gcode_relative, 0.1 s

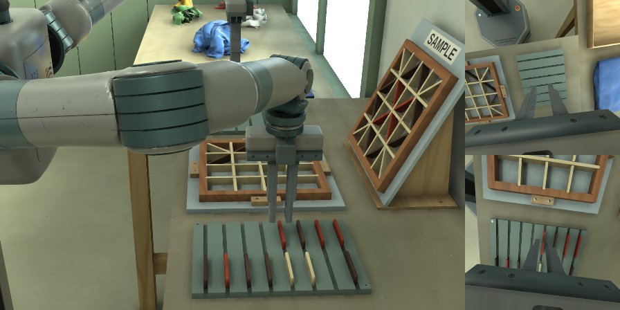R 585 -214 43, 0 0 -100, 100 -2 0, 18. L 530 371 156, 0 0 -100, 0 100 0, 30. Camera 455 -1127 602, 4 90 -43, 100 -4 0

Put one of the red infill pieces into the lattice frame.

T1 G91 G1 X0.1 Y-0.5 Z-1.2
